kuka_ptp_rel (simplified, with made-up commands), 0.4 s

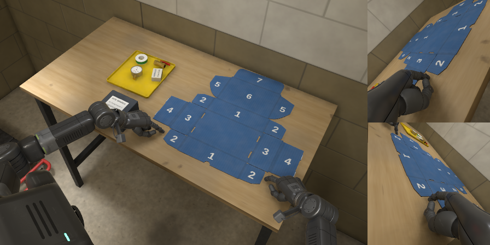R joints 61 40 -63 64 98 -44 -44, 622 -222 854, 14 16 -98, 65 73 21, 0, tips 33 78 95, 29 111 121, 5 40 64, -10 38 59, -22 38 54. L joints 47 49 -48 83 69 -46 -9, 585 283 860, 14 -8 -99, -86 48 -16, 0, tips 32 -78 94, 28 -109 123, 6 -40 64, -9 -38 59, -22 -37 55. Torso joints 306. Base. Camera 5 -254 1870, 54 35 -77, 54 -84 0

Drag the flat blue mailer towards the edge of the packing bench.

R: PTP_REL {A1 0.05, A2 0.13, A3 -0.53, A4 1.67, A5 -1.42, A6 0.97, A7 2.60}
L: PTP_REL {A1 0.27, A2 -0.54, A3 -0.19, A4 0.74, A5 -1.34, A6 -0.43, A7 1.60}
L: SET_index({index_x 0.7, index_y -4.2, index_z -3.9})
